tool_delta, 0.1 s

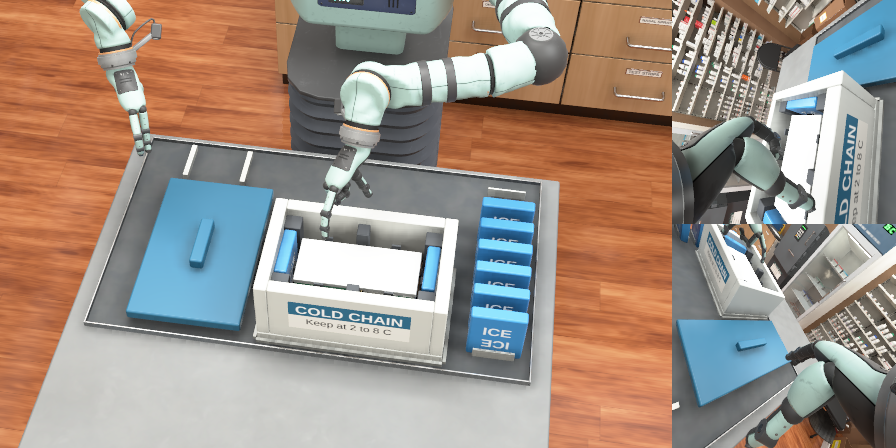R -340 1376 1382, 0 100 0, 29 0 -96, 81, tips 13 -16 101, 17 93 103, 3 95 103. L 24 1398 1217, 24 96 -16, 63 -3 77, 64, tips 10 5 105, 16 -29 61, 3 -113 98. Base. Camera 1579, 0 76 65, 100 0 0

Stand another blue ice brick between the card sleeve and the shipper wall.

R500500500500500500500t500500500i500501499m500500500 L476535511505495518501t500500500m500500500 B500500500
